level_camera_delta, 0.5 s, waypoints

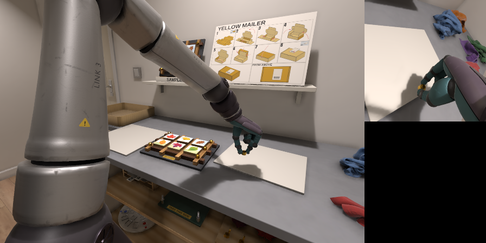R 210 258 500, 0 100 -1, 100 0 3, 3, tips 15 33 124, 16 58 126, 7 44 64, -10 41 56, -22 41 51. Base. Camera 1153, 0 30 96, 100 1 0

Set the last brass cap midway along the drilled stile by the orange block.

R384497576500456500497t501512496i502488496m500501498r499501500l500501499 B500500500
